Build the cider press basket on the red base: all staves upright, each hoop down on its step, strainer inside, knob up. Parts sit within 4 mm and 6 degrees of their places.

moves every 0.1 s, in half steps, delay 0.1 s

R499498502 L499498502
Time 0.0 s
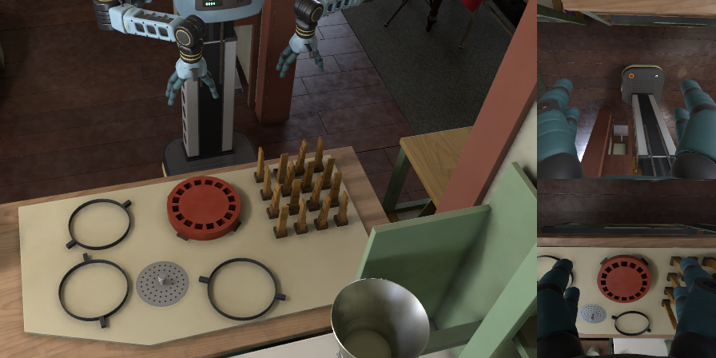C549 R465817600500600500596500529111t519434631i519566631m481566631r481434631e404781643 L547830650500600500404500471112t519566631i519434631m481434631r481566631e596787708

B502498500
B508494500
R499500502 L499500502 B517488500
B525481499
B533475499
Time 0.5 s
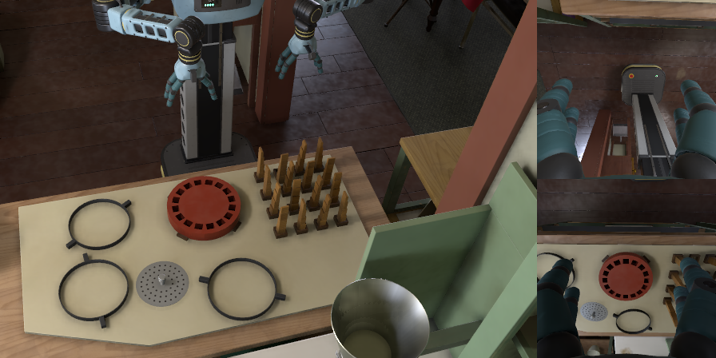C549 R464816596500600500596500529111t519434631i519566631m481566631r481434631e403781639 L546829646500600500404500471112t519566631i519434631m481434631r481566631e595787704

B540470499
B546466499
B549463498
B552461498
B553460499
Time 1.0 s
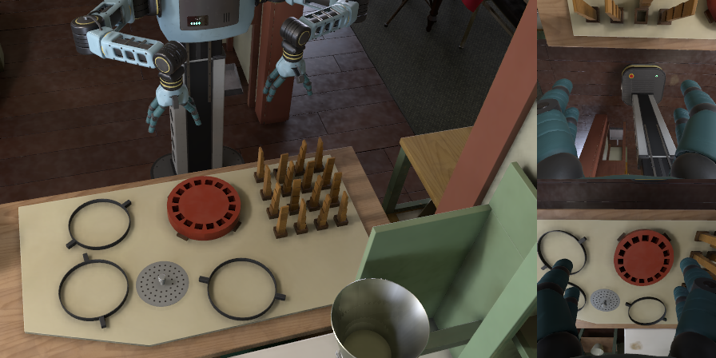C549 R453817568500600500596500529111t519434631i519566631m481566631r481434631e394781615 L536830619500600500404500471112t519566631i519434631m481434631r481566631e586787679

B554459499
B553460498
B550462498
B546466499
B540470499
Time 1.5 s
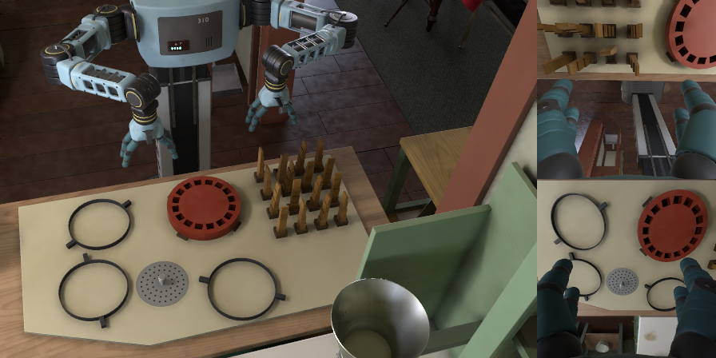C549 R440818536500600501596500528111t519434631i519566631m481566631r481434631e381781583 L523830586500600500404500472112t519566631i519434631m481434631r481566631e573787647

B534475499
R502496508 B527480499
B519486500
B510492500
hold
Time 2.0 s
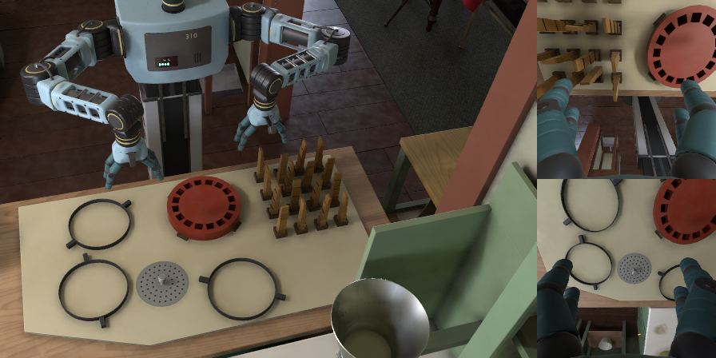C549 R433817519500600501596500528111t519434631i519566631m481566631r481434631e373780564 L516830569500600500404500472112t519566631i519434631m481434631r481566631e566787627

hold
hold
hold
hold
hold
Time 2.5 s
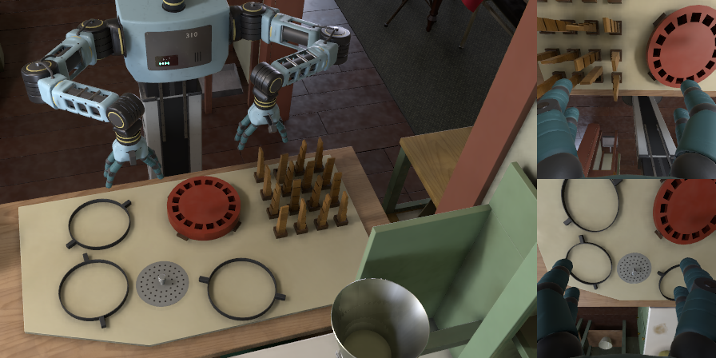C549 R433817520500600500596500528111t519434631i519566631m481566631r481434631e373781563 L516829570500600500404500472112t519566631i519434631m481434631r481566631e566787626

hold
hold
hold
R495502509t500512500i500488500m500488500r500512500 L509496505500492500500t500488500i500512500m500512500r500488500
R487506513 L519494504500482500500
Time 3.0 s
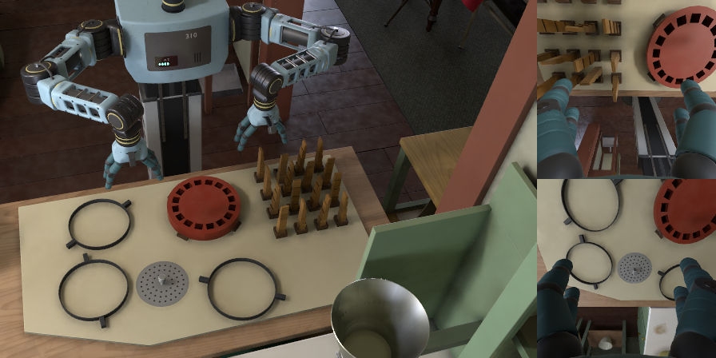C549 R433817519500600500596500528111t519434631i519566631m481566631r481434631e373781563 L516829569500600500404500472112t519566631i519434631m481434631r481566631e566787626

R477510519t500511500i500489500m500489500r500511500 L535488504500470500500t500489500i500511500m500511500r500489500
R470510527t500510499i500490499m500490499r500510499 L544484508500460500500t500489499i500510499m500510499r500490499
R467510532t500511500i500490500m500490500r500510500 L550480509500454500500t500489500i500511500m500511500r500489500
R466512534t500511500i500489500m500489500r500511500 L554480511500450500500t500489500i500511500m500511500r500489500
R466512534t500503500i500496500m500496500r500504500 L555480509500450500500t500495500i500505500m500505500r500495500
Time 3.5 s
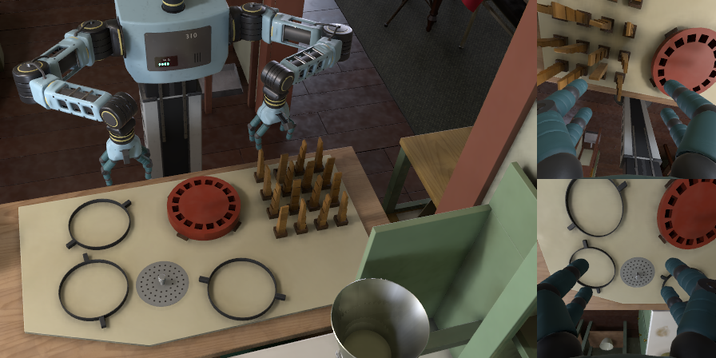C549 R428819523500600500596500528078t519454631i519548631m481548631r481452631e367782565 L524827570499600500413500450078t519546631i519452631m481452631r481548631e568787630

R466514531t500514499i500478499m500478499r500522499 L555482509500450500500t500495500i500504500m500504500r500495500
R466514531t500503500i500496500m500496500r500504500 L555482509499450497500t500499500i500500499m500500499r500500499
R466514531t500504500i500495500m500495500r500505500 L555482509499450497500t500491499i500514499m500514499r500486499
R465514533t500496500i500505499m500505499r500495499 L555480509501450498500t500499500i500504500m500504500r500497500
R465512533 L555480509500450500500t500490499i500516499m500516499r500484499
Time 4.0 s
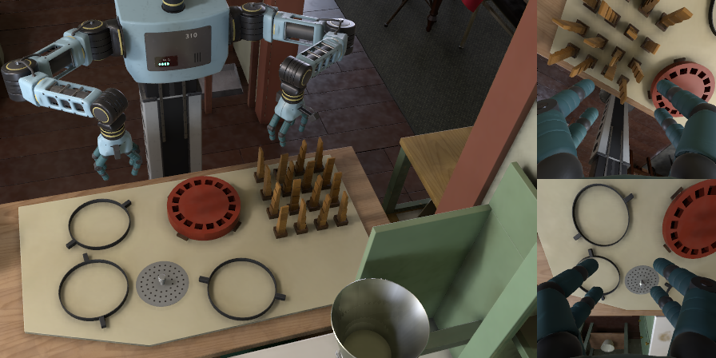C549 R422822529500600500596500528058t519462631i519537632m481537632r481463632e359784569 L536823571500600500437500423061t519538631i519461631m481461631r481539631e571787637

R465512533t500498500i500503500m500503500r500497500 L555480509500450500500t500503500i500497500m500497500r500503500
R465512533 L555480509500450500500
R465514533 L555480509501450498500
R466514531 L555480509501450498500
R466514531 L555482509499450497500
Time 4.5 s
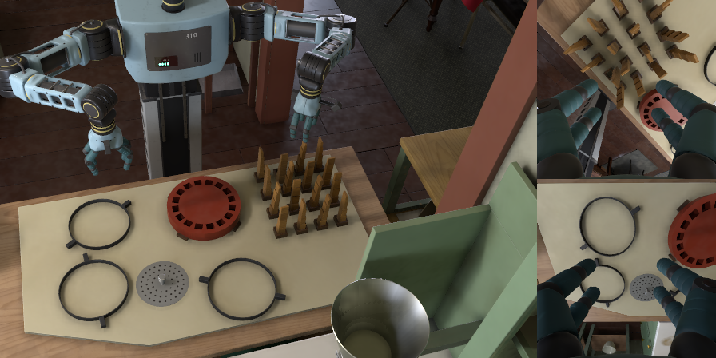C549 R414825536500600500596500528064t519460631i519540631m481540631r481460631e351786574 L547819573499600500468500405062t519539631i519461631m481461631r481539631e572787641

R466514531 L555482509498450499500
R465514533 L555480509498450499500
R466514534 L555480509500452500500
R465512533 L555480509500452500500e501490510
R466512531 L553482508500452500500
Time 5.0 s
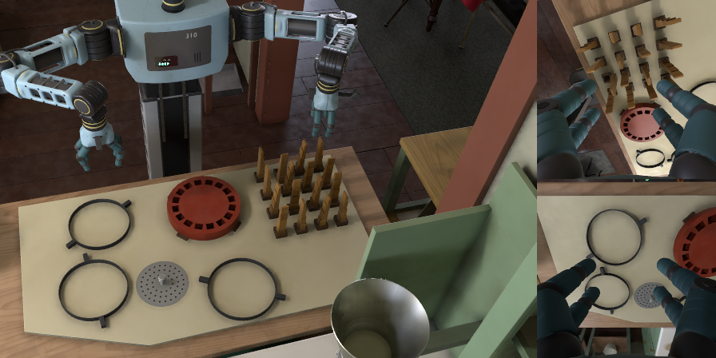C549 R408828542500600500596500528064t519460631i519541631m481541631r481460631e344789580 L559815574499600500503500400063t519540631i519460631m481460631r481540631e573786645

R471510525 L544484508501458498500
R479508520 L533488508501468498500
R487506513 L520492505
hold
hold
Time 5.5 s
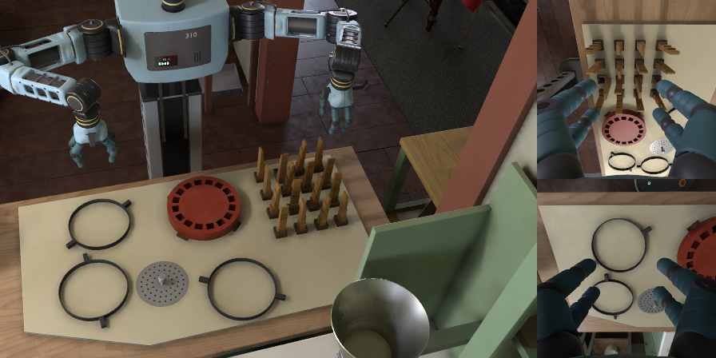C549 R403830546500600500596500528064t519460631i519540631m481541631r481460631e339790586 L567813575500600500527500404063t519540631i519460631m481460631r481540631e573785646

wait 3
R498498503
L497498505
R498498503
R498498503
hold
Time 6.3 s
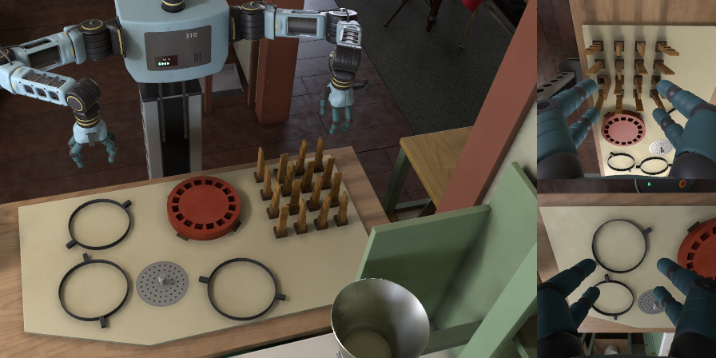C549 R403830546500600500596500528064t519460631i519541631m481541631r481460631e339790586 L567813575500600500527500404063t519540631i519460631m481460631r481540631e573785647

hold
hold
L501520498500498500500t500488500i500512500m500512500r500488500
L504542493
L507576488t500488500i500512500m500512500r500488500
L510602483t500488500i500512500m500512500r500488500
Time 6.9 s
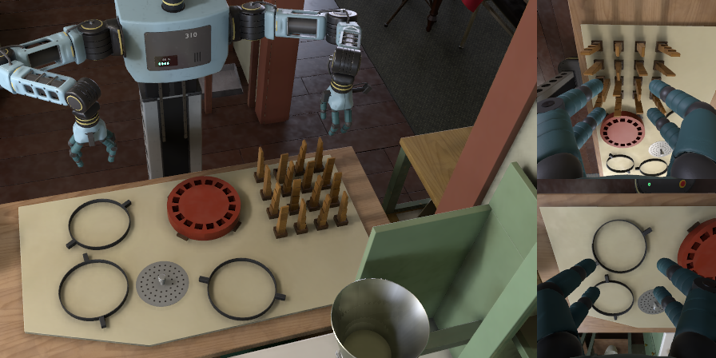C549 R402830547500600500596500528064t519460631i519541631m481541631r481460631e339790586 L567817574500600500528500404045t519530631i519469631m481469631r481531631e573786647

L512620479t500498500i500502500m500502500r500498500
L513626478t500492498i500514497m500514497r500486497
L514628476t500496500i500504500m500504500r500496500
L514624476i500504500m500504500r500496500
L514604476t500495499i500508498m500508498r500492498
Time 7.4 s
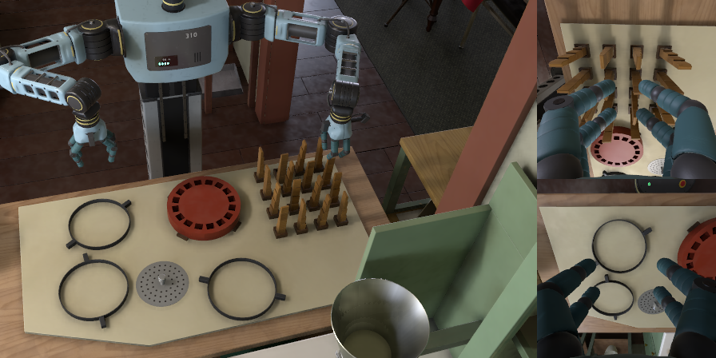C549 R403830546500600500596500528064t519460631i519541631m481541631r481460631e339790586 L570841569500600501528501404023t519520630i519481630m481481630r481519630e574792646

L513580478t500483493i500527488m500527488r500473488e495516476
L507548483t500495499i500508498m500508498r500492498
Lt500505502i500493503m500493503r500507503
hold
hold
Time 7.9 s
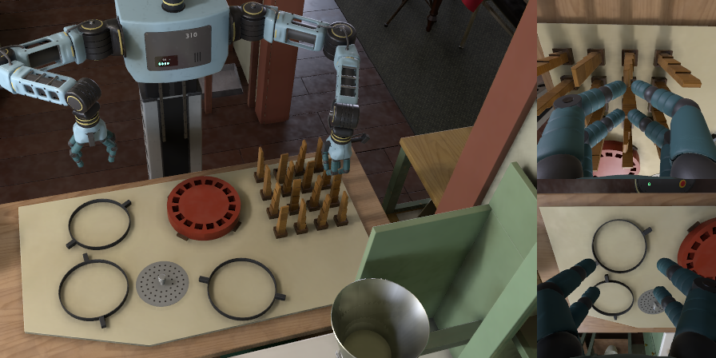C549 R403830546500600500596500528064t519460631i519541631m481541631r481460631e339790586 L572855565500600501528501404010t519515630i519489629m481488629r481512629e573795642

hold
hold
L502512501498496499500t500496500i500505500m500505500r500495500
L502526501498494499500i500505500m500505500r500495500
L502536501500492500500t500496500i500505500m500505500r500495500
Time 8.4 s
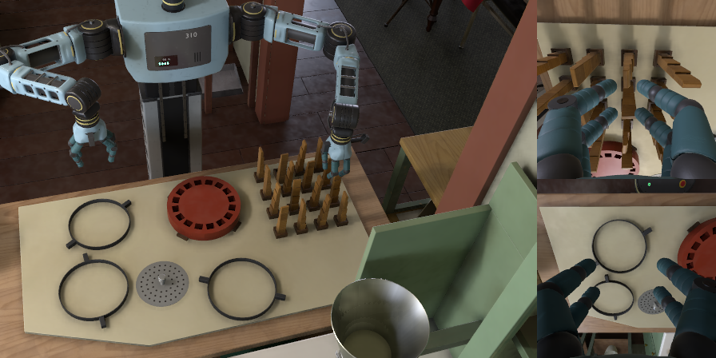C549 R403830546500600500596500528064t519460631i519541631m481541631r481460631e339790586 L572855565500600500529500404018t519517631i519483631m481483631r481517631e573795642

L499538502500492500500t500496500i500505500m500505500r500495500
L499532502t500496500i500505500m500505500r500495500
L499522502t500496500i500505500m500505500r500495500
L499512502t500496500i500505500m500505500r500495500
Lt500501500i500500499m500505500r500495500
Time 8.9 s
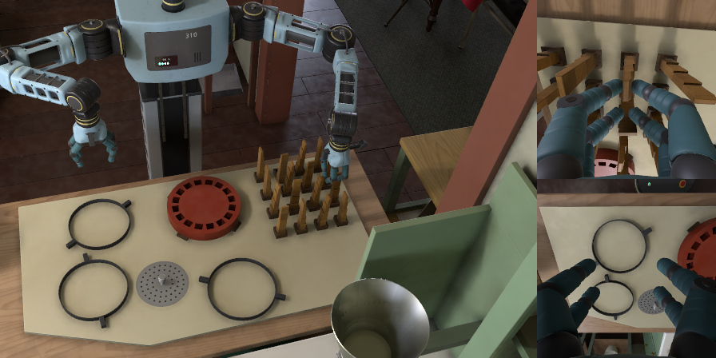C549 R403830546500600500596500528064t519460631i519541631m481541631r481460631e339790586 L572862565500600500533500405006t519512631i519489631m481490631r481510631e573798642

Li500500499m500505500r500495500
Lt500489495i500518491m500515492r500485492
Lt500477488i500533479m500530479r500470479
L501496503t500470481i500542467m500539465r500461465
L499480502
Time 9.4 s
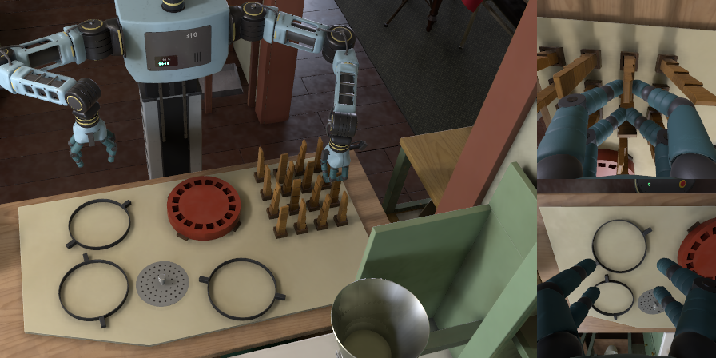C549 R403830546500600500596500528064t519460631i519541631m481541631r481460631e339790586 L572863565500600500533500405002t519510630i519492630m481495630r481505630e573798642

L499460502i500540467m500537467r500463467
L499430502
L498404503
L498380503500502500500
L496368502
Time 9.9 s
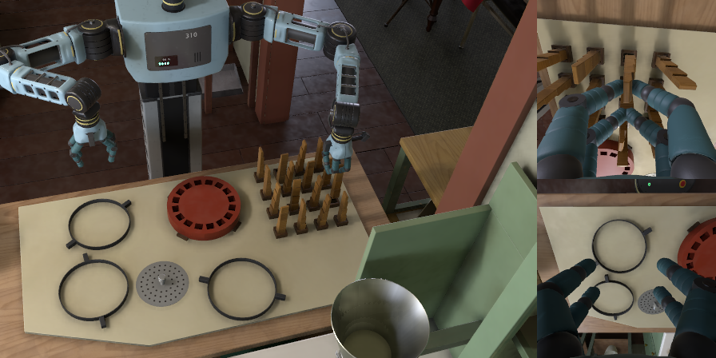C549 R403830546500600500596500528064t519460631i519541631m481541631r481460631e339790586 L572851565500600499533499406001t519510630i519492630m481495630r481505630e573795642

L490362501
L477366496e490456478
L447386483500502500500
L417412472
L390446463
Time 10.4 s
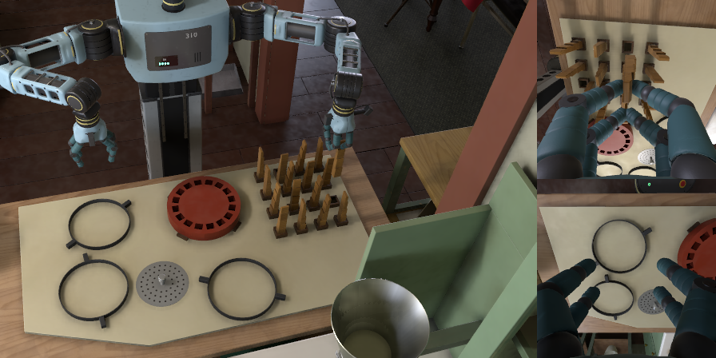C549 R403830547500600500596500528064t519460631i519541631m481541631r481460631e339790586 L568825564500600499532499405001t519510630i519492630m481495630r481505630e572788640

L376472459502502501500
L369490458
L366496456500502500500
L366498456500502500500
L366500456
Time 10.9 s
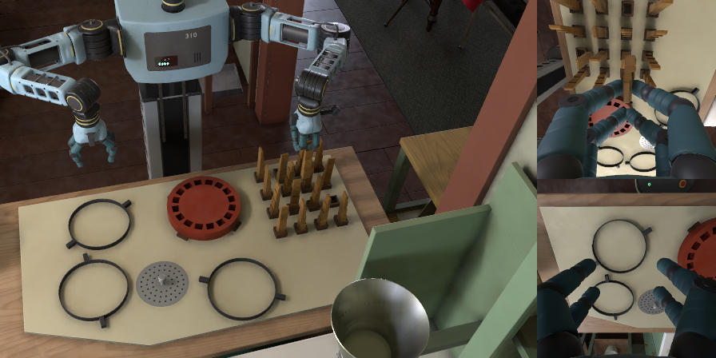C549 R403830546500600500596500528064t519460631i519541631m481541631r481460631e339790586 L542820555501600500530500405001t519510630i519492630m481495630r481505630e566784627

L368504457499502502500e441486426
L368512457499502502500
L372526457499502502500
L376540459
L383558461499502502500
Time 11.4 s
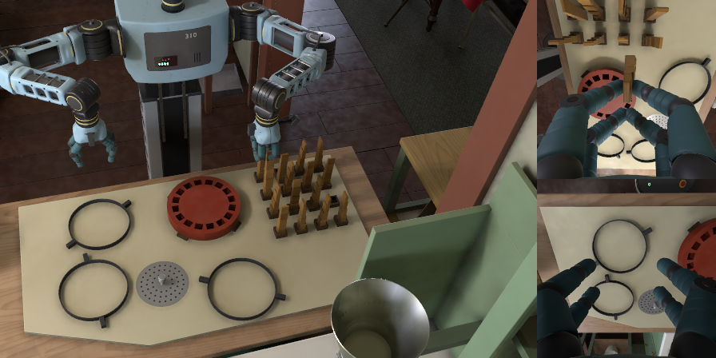C549 R402830546500600500596500528064t519460631i519541631m481541631r481460631e339790586 L515823545501600500529500404001t519510630i519492630m481495630r481505630e554782612

L390570463
L394580463
L396584464497502501500
L401584467
L406578470497502501500
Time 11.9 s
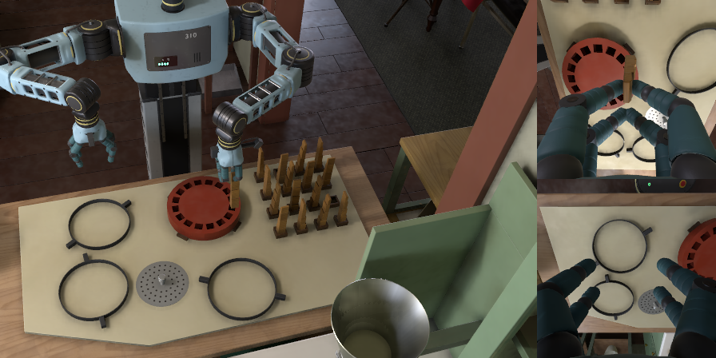C549 R402830546500600500596500528064t519460631i519541631m481541631r481460631e339790586 L492838537501600501528501404001t519510630i519492630m481495630r481505630e538787600

L422568475
L439556481
L461544487
L481534493
L492522498
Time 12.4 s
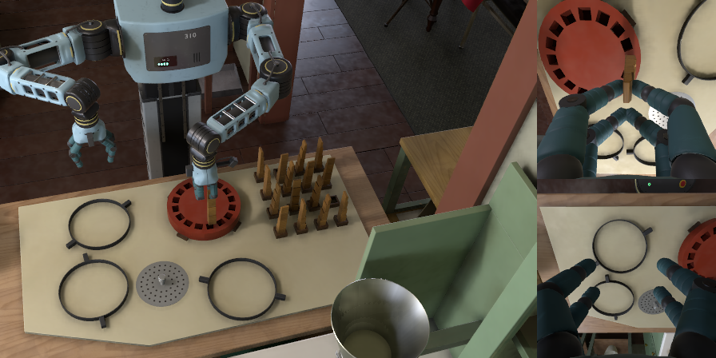C549 R402830546500600500596500528064t519460631i519541631m481541631r481460631e339790586 L477850532500600500527500404001t519510630i519492630m481495630r481505630e524793594

hold
hold
hold
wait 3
L504498505
hold
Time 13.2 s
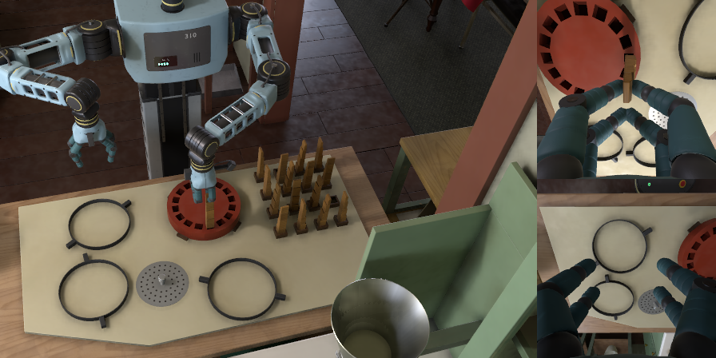C549 R402830546500600500596500528064t519460631i519541631m481541631r481460631e339790586 L477852532500600500527500404001t519510630i519492630m481495630r481505630e523794593

L504498505
hold
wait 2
L502502504
L502504504500498500500
L501508505
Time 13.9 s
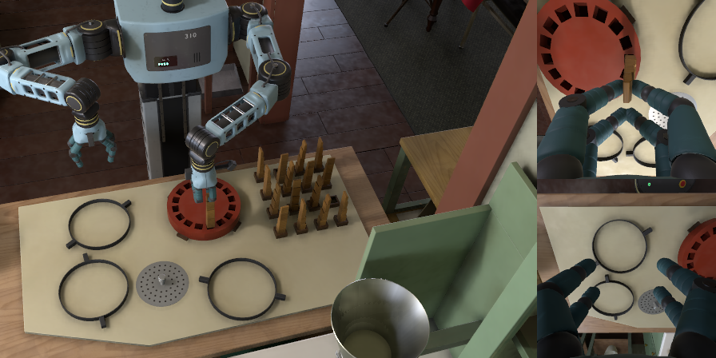C549 R402830546500600500596500528064t519460631i519541631m481541631r481460631e339790586 L477852532500600500527500404001t519510630i519492630m481495630r481505630e523794594

L502510504
L502512504
L502512504
L501514503
L501514503
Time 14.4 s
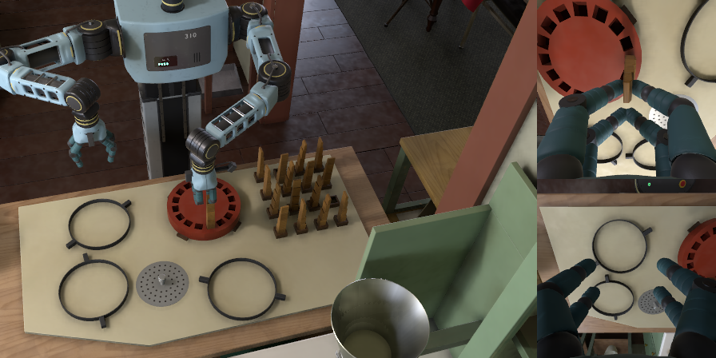C549 R402830546500600500596500528064t519460631i519541631m481541631r481460631e339790586 L477855532500600500528500404001t519510630i519492630m481495630r481505630e523796594

L501514503
L502512504
L501514505t500475485i500538470m500535471r500465471
L501514505t500488495i500519490m500518490r500482490
L501514505t500501500i500499500m500499500r500501500
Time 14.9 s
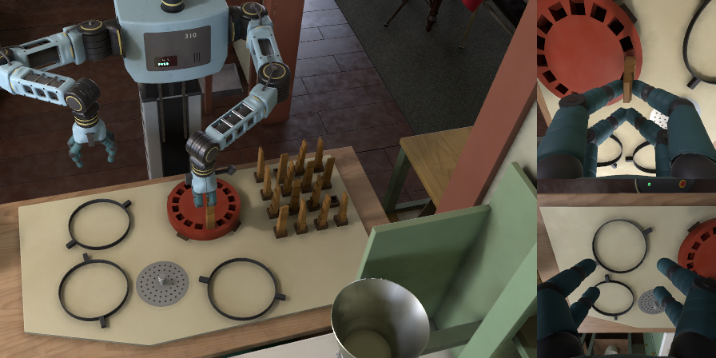C549 R402830546500600500596500528064t519460631i519541631m481541631r481460631e339790586 L477858532500600500528500404001t519510630i519492630m481495630r481505630e523797594

L501510503t500503500i500497500m500497500r500503500
Lt500503500i500496500m500496500r500504500
hold
Lt500501500
L502500504t500499500i500498500m500495500r500505500
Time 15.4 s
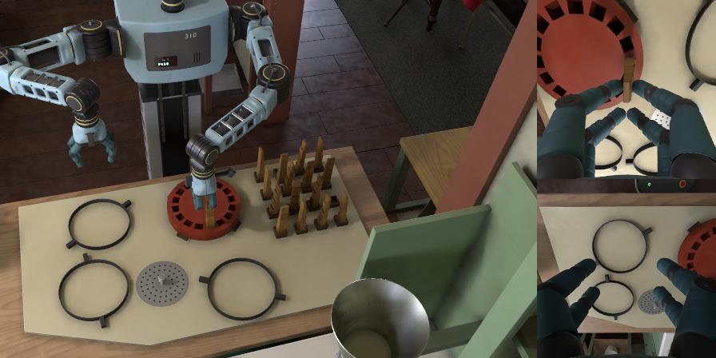C549 R402830546500600500596500528064t519460631i519541631m481541631r481460631e339790586 L477860532500600500528500404009t519513630i519488630m481491630r481509630e523798594

Lt500500501m500495500r500505500
L502496504t500505501i500494501m500491501r500509501
L502476504
L507456504
L533442515t500502500
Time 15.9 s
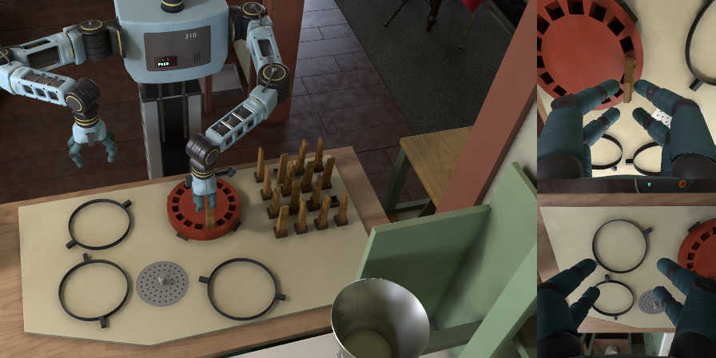C549 R402830546500600500596500528064t519460631i519541631m481541631r481460631e339790586 L477859532500600500528500404017t519517631i519484631m481484631r481516631e523798594

L563442528
L595456540i500499500
L616476547
L627492552
L629498553
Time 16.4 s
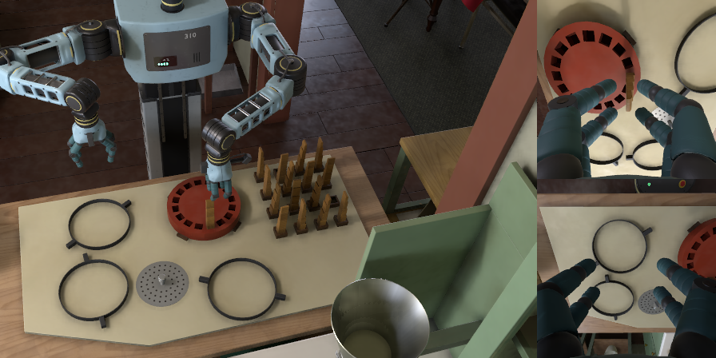C549 R402830546500600500596500528064t519460631i519541631m481541631r481460631e339790586 L490849537500600499528499404021t519519631i519481631m481482631r481518631e537793599

L629500553
L629500553
L631500554
L631502554
L629506553
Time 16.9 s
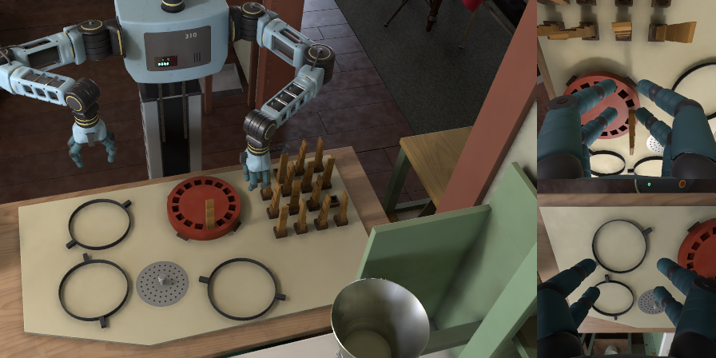C549 R402830546500600500596500528064t519460631i519541631m481541631r481460631e338790586 L516849547500600499528499404022t519519631i519481631m481481631r481518631e556793613

L622512549
L598524542e535504558
L571532530
L538528518
hold
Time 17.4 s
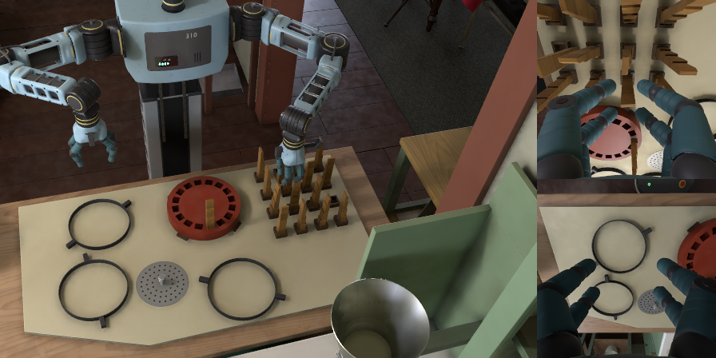C549 R403830547500600500596500528064t519460631i519541631m481541631r481460631e339790586 L539853556500600500528500404022t519519631i519481631m481481631r481518631e567794627

hold
L501500503
hold
L501498503500502500500
hold
hold
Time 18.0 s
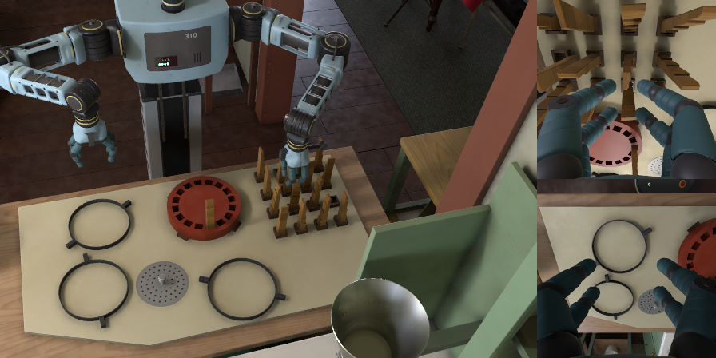C549 R402830546500600500596500528064t519460631i519540631m481541631r481460631e339790586 L541855557500600500528500404022t519519631i519481631m481481631r481518631e568795629

L499500502500500500500
hold
L498502503t500495500i500506500m500506500r500494500
L498512503500504500500
L499524506500508500500t500495500
L499534506500512500500t500495500i500506500m500506500r500494500
L499538506500510500500t500495500i500506500m500506500r500494500
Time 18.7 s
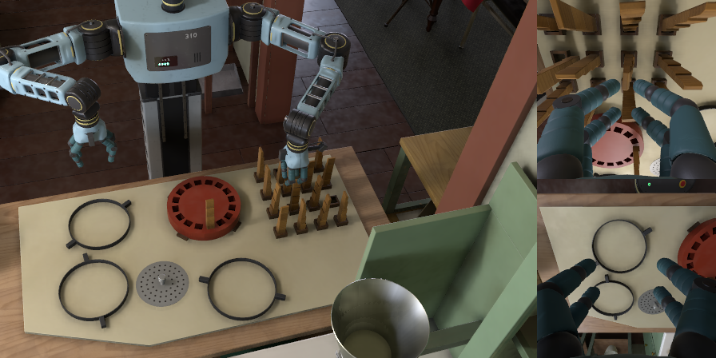C549 R402830546500600500596500528064t519460631i519541631m481541631r481460631e339790586 L541856557500600500526500403012t519514631i519486631m481486631r481514631e568795628

L500532504500508500500t500495500i500506500m500506500r500494500
L501524503t500499500i500503500m500506500r500494500
L499514502t500494497i500510495m500508496r500492496
Lt500482491i500527484m500524485r500476485
Lt500473483i500539470m500536471r500464471
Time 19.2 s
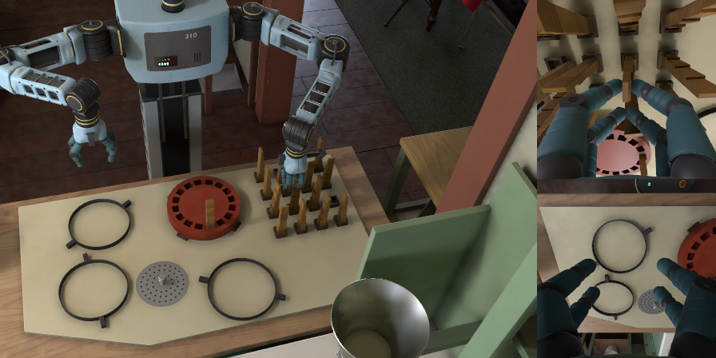C549 R402830546500600500596500528064t519460631i519541631m481541631r481460631e339790586 L541862557500600500521500402005t519511631i519490632m481493631r481507631e567797628

Lt500470480i500542465m500538466r500462466
hold
L501496503t500472481m500537467r500463467
L501480503
L497460505
L481436512500504500500
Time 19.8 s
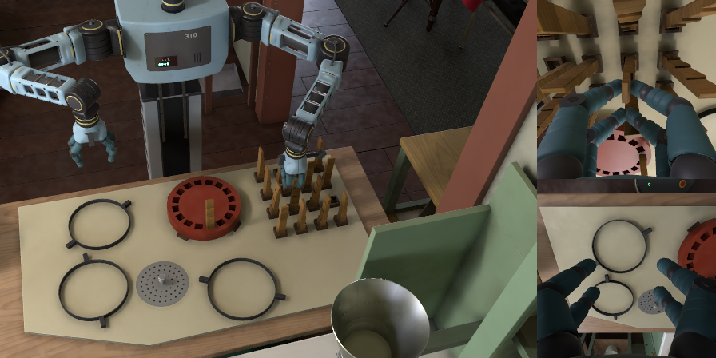C549 R402830546500600500596500528064t519460631i519541631m481541631r481460631e339790586 L541862557500600500521500402001t519509630i519491631m481495630r481505630e567797628

L460422521500508500500
L424436530500512500500
L393462532500514500500
L371484514500516500500e471488450
L362494490500516500500
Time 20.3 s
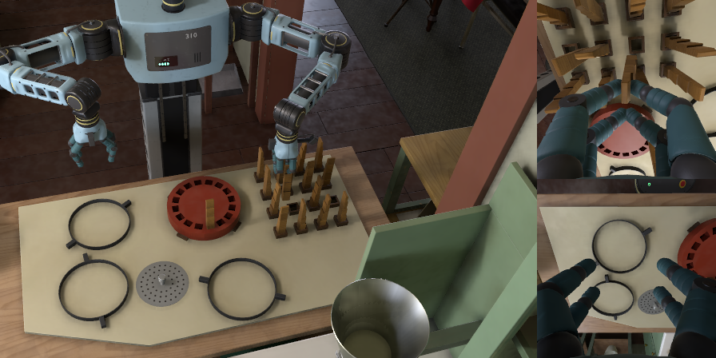C549 R403830547500600500596500528064t519460631i519541631m481541631r481460631e339790586 L531850561500600500516500401001t519508630i519491631m481495630r481505630e567794628

L359498471502516501500
L359500459502516501500
L360500454499518502500
L361500453499518502500
L362498454499518502500
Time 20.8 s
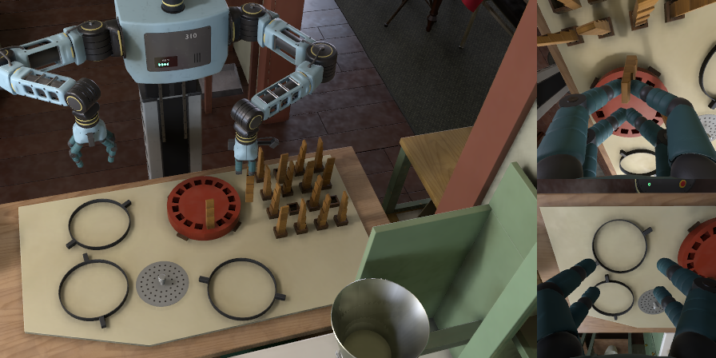C549 R402830546500600500596500528064t519460631i519541631m481541631r481460631e339790586 L502850556501600501504501400001t519508630i519491631m481495630r481505630e555792611

L363498452499516502500
L373500444497516501500
L388502434497514501500
L421504430497512501500
L455504431
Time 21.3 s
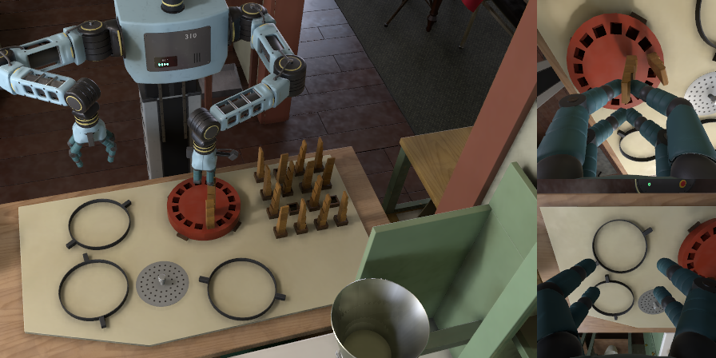C549 R402830546500600500596500528064t519460631i519541631m481541631r481460631e339790586 L475850544501600501492501400001t519508630i519491631m481495630r481505630e531793596

L482510448
L496516463496502502500
hold
hold
L503502499
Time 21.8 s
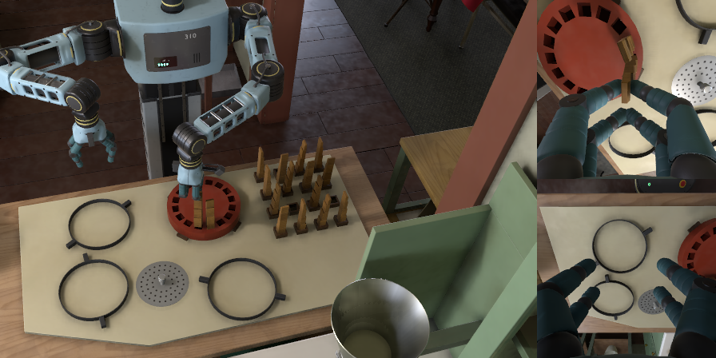C549 R402830546500600500596500528064t519460631i519541631m481541631r481460631e339790586 L469852534500600500488500401001t519508630i519491631m481495630r481505630e518795593

Lt500473483i500542464
hold
hold
L503500502503500499500
L503500502507500500500
L502502501509500501500
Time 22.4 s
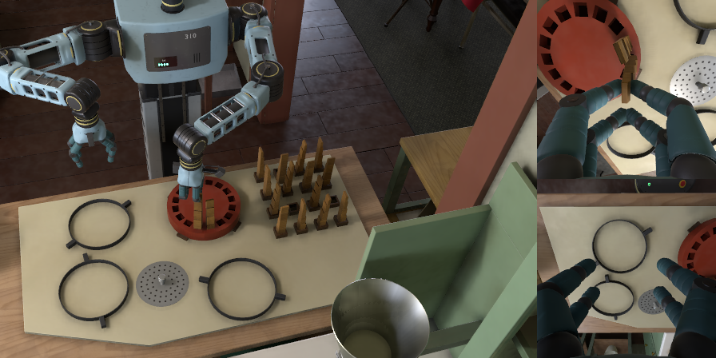C549 R402830546500600500596500528064t519460631i519541631m481541631r481460631e339790586 L469852533500600500488500401001t519509630i519491631m481495630r481505630e518795593

L502506501
L501510503503500499500
L502514504
L502514504
L502514504
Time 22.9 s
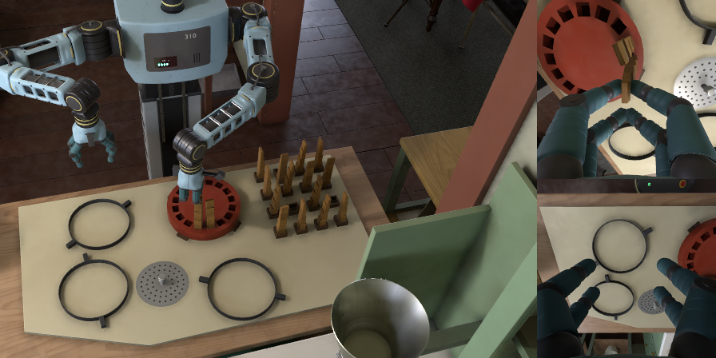C549 R402830546500600500596500528064t519460631i519541631m481541631r481460631e339790586 L469854533500600504488504401001t519509630i519491631m481495630r481505630e515796592

L502512504
L502514504
L501514505
L501514505t500483491i500529481m500525483r500475483
L501514505t500497499i500506498m500505498r500495498
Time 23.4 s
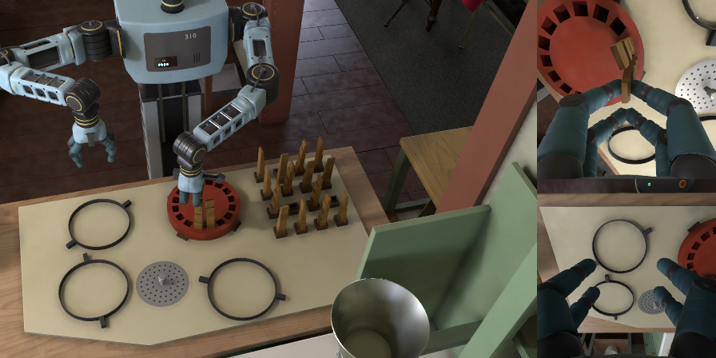C549 R402830546500600500596500528064t519460631i519541631m481541631r481460631e339790586 L469857533500600504488504401001t519509630i519491631m481495630r481505630e515797592

L502512504t500502500i500498500m500498500r500502500
L501508503t500503500i500496500m500496500r500504500
L501504503t500503500i500496500m500496500r500504500
hold
Li500498500m500496500r500504500
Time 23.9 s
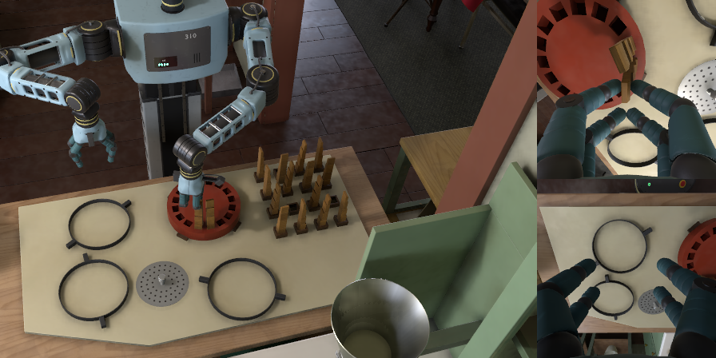C549 R402830546500600500596500528064t519460631i519541631m481541631r481460631e339790586 L469860533500600504488504401009t519512630i519487631m481492630r481508630e515799592

Lt500501500m500496500r500504500
Lm500496501r500504501
L502486504t500505501i500495500m500493501r500507501
L502464504t500505501
L519446516500508500500m500495500r500505500
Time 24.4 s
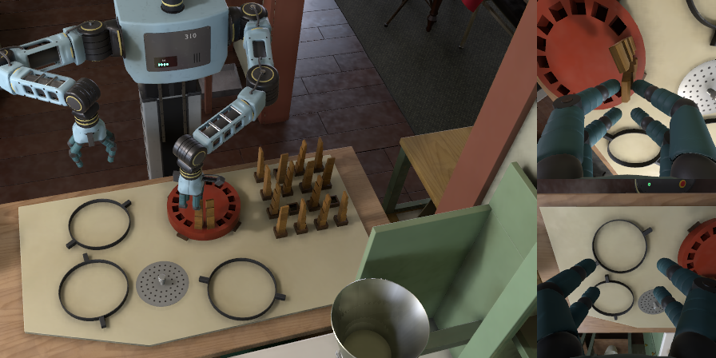C549 R402830546500600500596500528064t519460631i519541631m481541631r481460631e339790586 L469860533500600504488504401013t519514631i519485631m481486631r481514631e515799592

L542438539500520500500t500502500
L572450563499532502500
L594468581499540502500m500499500r500501500
L607486591500542500500
L611496596500544500500
